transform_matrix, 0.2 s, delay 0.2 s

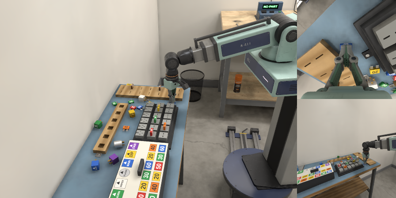R 555 -8 843, 0 0 -100, 74 67 0, 0. Base. Camera 674 1113 1588, 0 -84 -54, -100 3 -6
matrix: -0.669 0.743 -0.002 0.555 0.743 0.669 0.001 -0.008 0.002 -0.001 -1.000 0.843; gripper: 0.000
base: 0.000 0.000 0.000

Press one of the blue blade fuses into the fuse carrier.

matrix: -0.587 0.809 -0.003 0.555 0.809 0.587 0.008 -0.005 0.009 0.002 -1.000 0.840
